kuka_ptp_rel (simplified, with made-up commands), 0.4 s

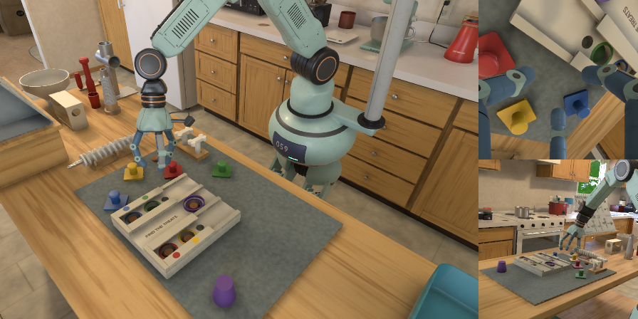R joints 17 28 96 30 43 -47, 546 -93 99, 24 24 -94, 95 12 28, 54, tips 0 -35 147, 30 17 147, -30 17 146. Torso joints 269. Base. Camera 894 508 626, -59 -53 -61, -68 73 3

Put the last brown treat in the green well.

PTP_REL {A1 12.54, A2 5.11, A3 -4.97, A4 2.18, A5 13.03, A6 -15.59}
GRIP(54.1)
